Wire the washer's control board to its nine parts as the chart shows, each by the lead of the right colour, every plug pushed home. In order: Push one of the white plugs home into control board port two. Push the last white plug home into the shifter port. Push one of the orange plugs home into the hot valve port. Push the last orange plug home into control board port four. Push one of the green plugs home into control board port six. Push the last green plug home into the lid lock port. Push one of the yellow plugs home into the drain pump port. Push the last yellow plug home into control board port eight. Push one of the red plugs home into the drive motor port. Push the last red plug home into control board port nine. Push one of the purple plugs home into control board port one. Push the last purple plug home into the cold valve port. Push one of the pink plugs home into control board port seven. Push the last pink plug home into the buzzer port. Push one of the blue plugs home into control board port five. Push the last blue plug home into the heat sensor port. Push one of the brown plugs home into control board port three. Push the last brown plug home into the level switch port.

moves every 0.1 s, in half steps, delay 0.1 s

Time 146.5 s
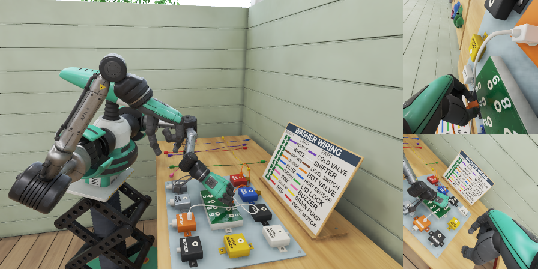C518 R480552385499600500591501541016t515525624i515568626m507543574r490540566l479539560e410569369 L526630441562574527455504589002t515466624i516441625m507456564r490457557l478459552e483582534

L500508500
L495506497t502490497i502510497m500499499
L491502496t502491497i502509497e499494494
L489502496t502489497i502511496l500499499
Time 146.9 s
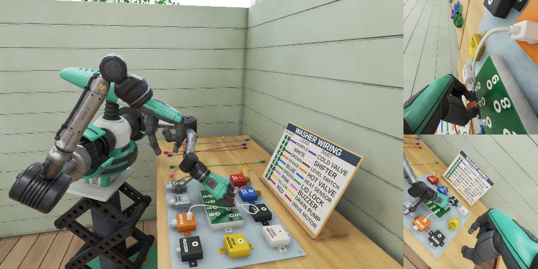C518 R480552385499600500591502541016t515525624i515568626m507543574r490540566l479539560e410569369 L526631441562574528455504589002t514465624i516441626m507455563r490457557l478459552e483582534

L487502495t503488497i502513496
L487502495500500500500t503486496i502515495
L487502495t503485495i502516494
Li502515495
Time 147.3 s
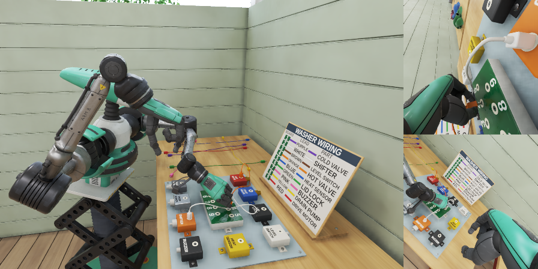C518 R480552385498600500591502541016t515525624i515568626m507543574r490540566l479539560e410569369 L524631440562573528455504589002t514465624i516441626m507455563r490457556l478458551e483582533

Lt502491497i502510497r500500499
Lt502492498i502509497
hold
Lr500500501l501501501
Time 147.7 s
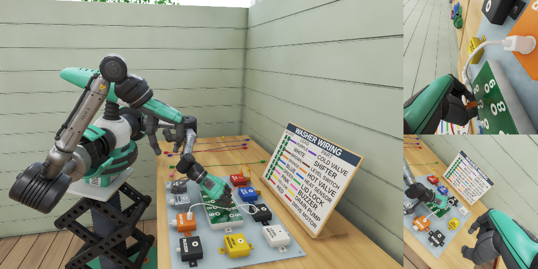C518 R480552385498600500591502541016t515525624i515568626m507543574r490540566l479539560e410569369 L524631440562574528455504589002t514465624i516441626m507455563r490457556l478458551e483582533

hold
hold
L498500502t502490497i501510497
L496500501r500500499l500499499
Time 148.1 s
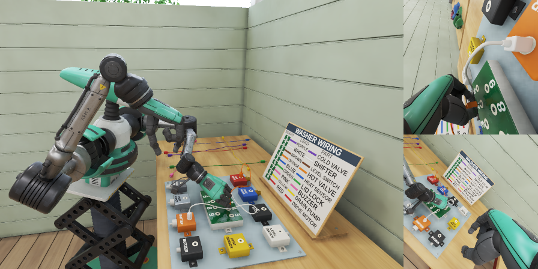C518 R480552385498600500591502541016t515525624i515568626m507543574r490540566l479539560e410569369 L524631440562574528455504589002t514466624i516441626m507455563r490457557l478459552e483582533

hold
L498502500
L498504502
L498506502t502489497i502512496
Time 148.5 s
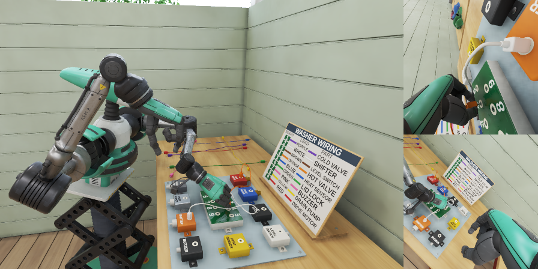C518 R480552385498600500591502541016t515525624i515568626m507543574r490540566l479539560e410569369 L523631440562574527455504589002t514465624i516441626m507455563r490457556l478458551e483582533

L498508502t502487496i502514495
L500510502t503486495i503516494
L500510502t503484495i503518494
L500510502t503482494i503519493
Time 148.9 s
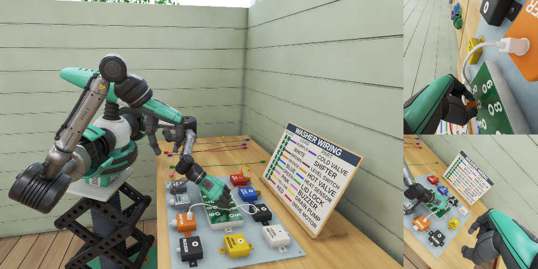C518 R480552385499600500591501541016t515525624i515568626m507543574r490540566l479539560e410569369 L523632440562573527455505589001t514464624i516441626m507455563r490457556l478458551e483582533

Lt504480493i504521492
Li504522491
hold
Lt504481493
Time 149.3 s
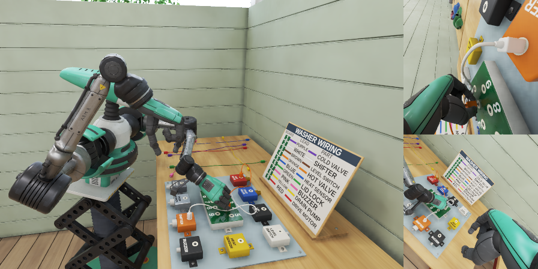C518 R480552385498600500591502541016t515525624i515568626m507543574r490540566l479539560e410569369 L523633440562573527455505589001t513463624i516441626m507455563r490457556l478458551e483583533

hold
L500504502500500502500
L502500502495500513500t504485494i503518493m499500501r500500501l500501501
L502496502490500529500t503496498i501506497m499502504r500501504l501503503
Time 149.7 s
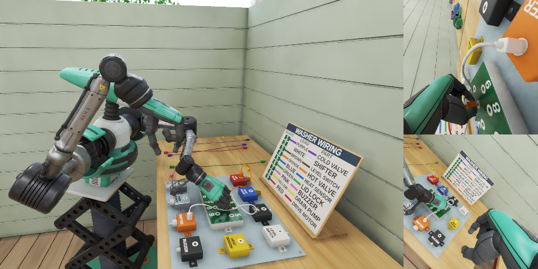C518 R480552385499600500591501541016t515525624i515568626m507543574r490540566l479539560e410569369 L523633440560576526455504589001t513464624i516440626m507455563r490457556l478458551e483583534

L504494503488500538500t502506500i500497499m499501509r500502509l501502507
L504492503488502540500t502507501i500495500m500501506l501502507
L507472504486502540500t502508501i500495500
L511452504482500537500t500505500i499496500m500500502r500500502
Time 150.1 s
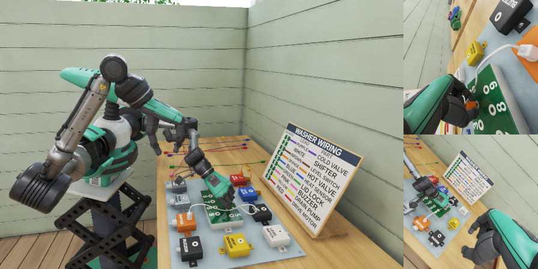C518 R480552385498600500591502541016t515525624i515568626m507543574r490540566l479539560e410569369 L523631440538591519456500590009t515470624i516436626m506456570r490459565l479461558e483584538

L511456504487500526500t500501500i499499500m500500502r500501502l500500501e503486513
Lm500500502l500500501
Li500501500m500500502
L500498500m500500502
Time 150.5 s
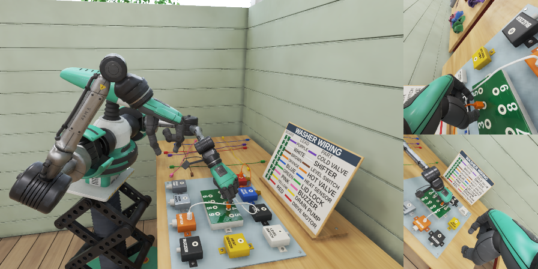C518 R480552385498600500591502541016t515525624i515568626m507543574r490540566l479539560e410570369 L524626440527595514456500590010t515471624i515435625m506457573r490460566l479461559e484582539

hold
hold
L504500503489500512500t500498500i500502500
L505500503481500523500t500495500i500505500
L505500505482500517500t500495500
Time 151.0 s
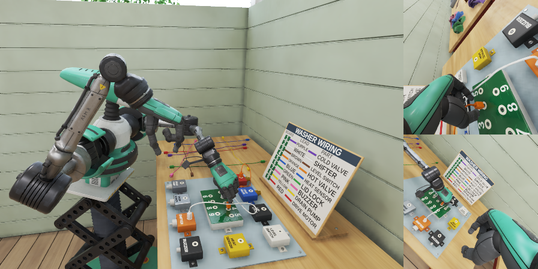C518 R480552385499600500591501541016t515525624i515568626m507543574r490540566l479539560e410570369 L524626440522597509456501590009t515470624i515436625m506457574r490460567l479461559e484584541

L501500504489502504500t500495500i501505500
L498502502492502498500t500497499i501504499r500500499
L498502500493502496500t501487496i502513496m500500498r500499498l500500498
L498506502t500498499i500502499m500500501r500500499l501500500
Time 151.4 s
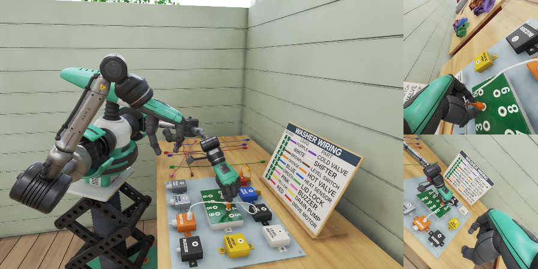C518 R480552385499600500591502541016t515525624i515568626m507543574r490540566l479539560e410570369 L524626440518598501456507590000t515465624i516442625m506457574r490460566l479461559e484586545

L502510502t501491497i501509497m500500499r500500498l500500499
L500518502t501493498m500500497r500500497l500499498
L500520502t501492497i502508497l500500497
L499528504t501492497i502509496m500500497r500500497l501499497
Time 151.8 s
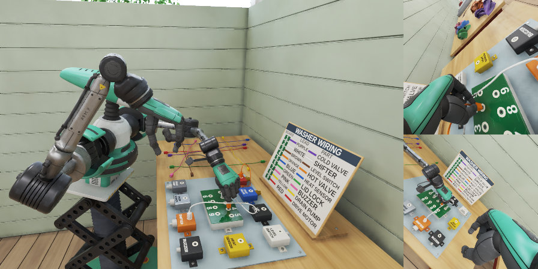C518 R480552385499600500591501541016t515525624i515568626m507543574r490540566l479539560e410569369 L524627440520598499457509590000t516459622i517446624m506456572r490460563l478461557e484587545

L501534504t501493498i502508497m500500497r500500497l501499498
L503534505t500499500i500503499m500500497r500499498l500499498
L503528505
L503530505m500499500l500500501
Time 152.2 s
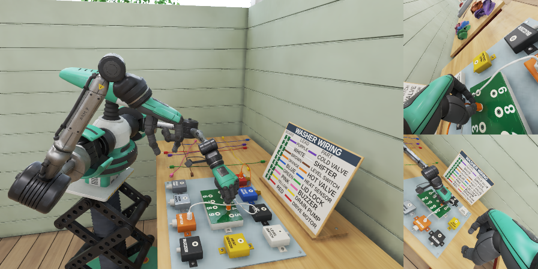C518 R480552386499600500591501541016t515525624i515568626m507543574r490540566l479539560e410569369 L524629440520598499457510590000t515458622i517445624m506456568r490459560l479460554e484588546

hold
hold
L502512502505498505500t501502501i500502500m500501501r500500501
L500496500509498506500t500508502i499496501m500501503r500500502l500500501
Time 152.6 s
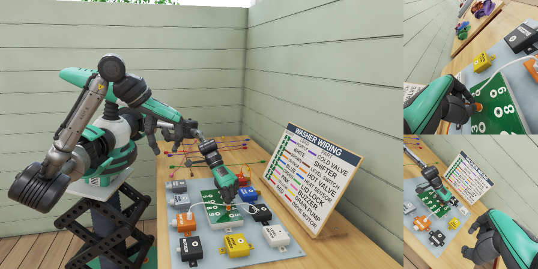C518 R480552386499600500591501541016t515525624i515568626m507543574r490540566l479539560e410570369 L524629440520598499457510590000t515458622i516445624m507456568r490459560l479460555e484588545

L498488498509500506500t500514502i499490501m500501504r499500503l500500502
L498480498507500504500t500515502i499487501m500501504r499499503
L495458497507500504500m500500502r500500502l500500502
L490438498505498503500m500500502r500500502e501458484
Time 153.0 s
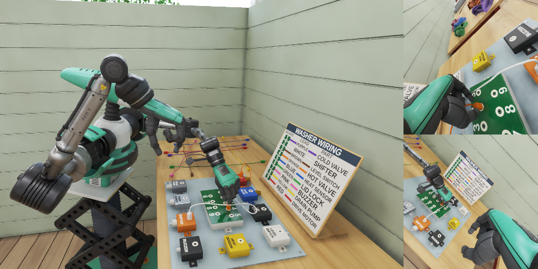C518 R480552385498600500591502541016t515525624i515568626m507543574r490540566l479539560e410570369 L523625440517598505456503590012t515473624i515433625m507457573r490459564l478460558e484585542

L489424512505490505500
L491422535502478509500l500501501
L495432566498464512500r500501501
L499444594493454515500
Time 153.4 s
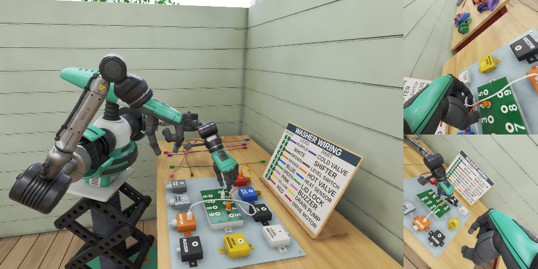C518 R480552385499600500591501541016t515525624i515568626m507543574r490540566l479539560e410569369 L521610447510599508444499583015t515475625i515432625m507457574r490459565l478461559e484577545

L501454613491448514500r500501501l501500501
L502458619489444514500e490486596
L502462621487442512500e484484599
L502460621485442511500
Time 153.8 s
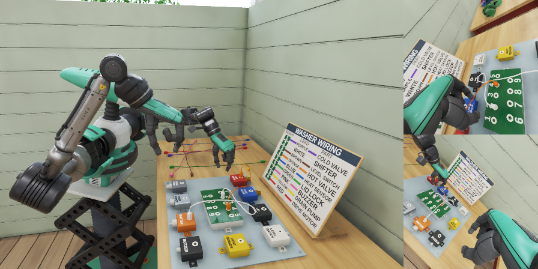C518 R480552385499600500591501541016t515525624i515568626m507543574r490540566l479539560e410569369 L521601469500600501418499557015t515475625i515432625m507457574r490460566l479461560e483574564

L500460620484442509500
L500460620484442509500
L501464623482444507500
L508468622483444505500
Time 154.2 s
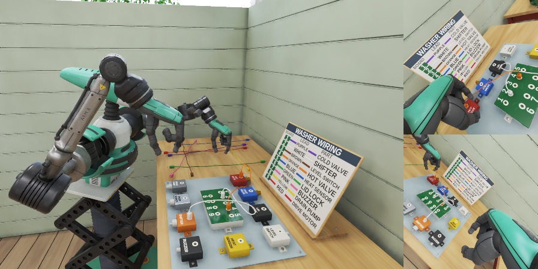C518 R480552385498600500591501541016t515525624i515568626m507543574r490540566l479539560e410569369 L521594493497599488402499521015t515475625i515432625m507457574r490460566l479461560e476574583

L516476622483442503500e453498578
L526486620484442501500e450500573
L535494619482442498500
L539498618482444496500
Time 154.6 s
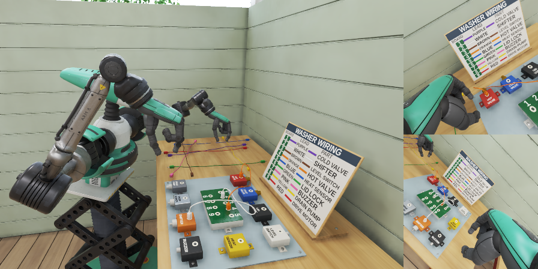C518 R480552385498600500591501541016t515525624i515568626m507543574r490540566l479539560e410570369 L527590517504597475402499481015t515475625i515432625m507457574r490460566l479461560e466575597

L541500619483444494500
L541502617486444491500
L542504613486442489500
L544512603486442489500e468504526
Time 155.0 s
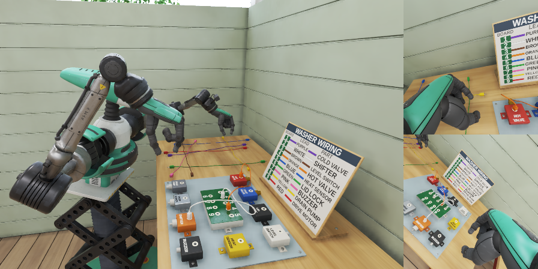C518 R480552385499600500591501541016t515525624i515568626m507543574r490540566l479539560e410570369 L536590540521593468417500445015t515475625i515432625m507457574r490460566l479461560e457577606

L550530586488442487500
L556550567489444485500
L564574544491444484500
L572588529493444482500
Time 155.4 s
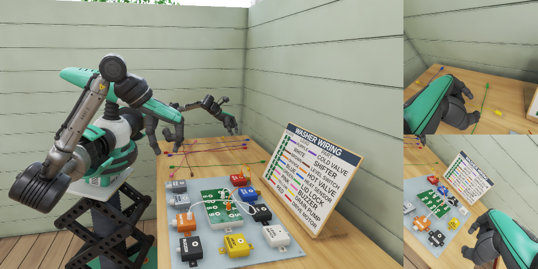C518 R480552385499600500591501541016t515525624i515568626m507543574r490540566l479539560e410569369 L548599555541587472445500417015t515475625i515431625m507457574r490460566l479461560e456580607

L573594521494442480500
L572594519496442481500e552534447
L570594516498444479500
L567588514500448480500
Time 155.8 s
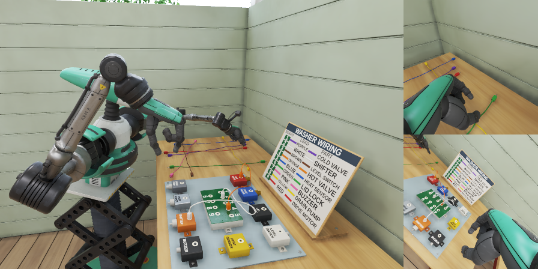C518 R480552385498600500591502541016t515525624i515568626m507543574r490540566l479539560e410570369 L563617560560579489481501402015t515475625i515431625m507457574r490460566l479461560e466587597

L557582510500454482500
L548570506501460484500
L533552501502472488500
L519534498502482492500
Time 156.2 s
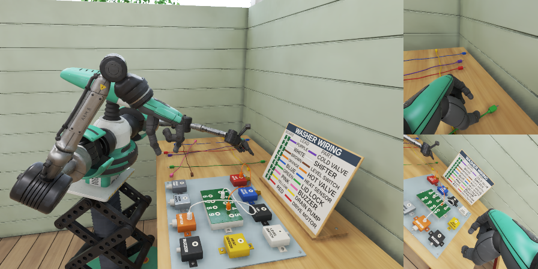C518 R480552385498600500591502541016t515525624i515568626m507543574r490540566l479539560e410570369 L574632562568573507509501400015t515475625i515431625m507457574r490460566l479461560e475594583

L509516498
hold
L500500500500500500500
hold
hold
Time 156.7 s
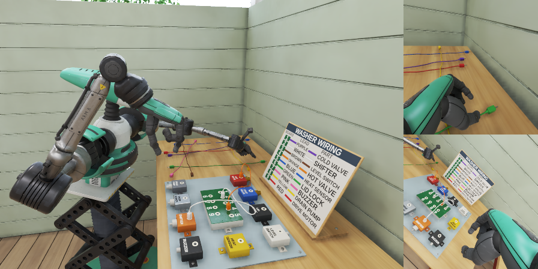C518 R480552385499600500591502541016t515525624i515568626m507543574r490540566l479539560e410570369 L575634562569571510513501401015t515475625i515431625m507457574r490460566l479461560e476595581

L509502498500498500500
L519508496498494500500
L536514495498488500500
L546520495498484498500e529496420
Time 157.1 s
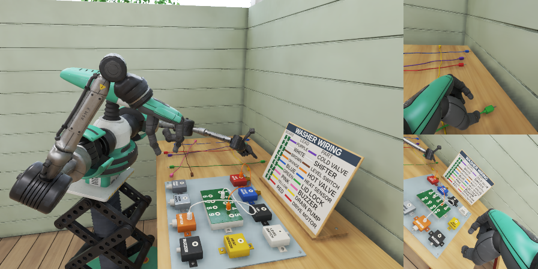C518 R480552385499600500591502541016t515525624i515568626m507543574r490540566l479539560e410570369 L579635562569572512517500401015t515475625i515431625m507457574r490460566l479461560e478596575

L548522494500484498500
L542522496500488498500
L527524497500492498500
L516520501
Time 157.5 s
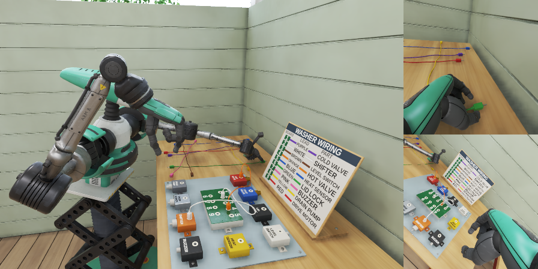C518 R480552385498600500591502541016t515525624i515568626m507543574r490540566l479539560e410569369 L587641561568571518526500403015t515475625i515431625m507457574r490460566l479461560e482596557

L508516502
L504510503
L502506500
hold
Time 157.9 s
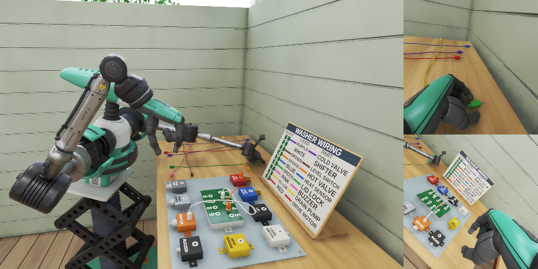C518 R480552385498600500591502541016t515525624i515568626m507543574r490540566l479539560e410569369 L588643562568571519526500403015t515475625i515431625m507457574r490460566l479461560e482596553

hold
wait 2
L500502500
L500504500
hold
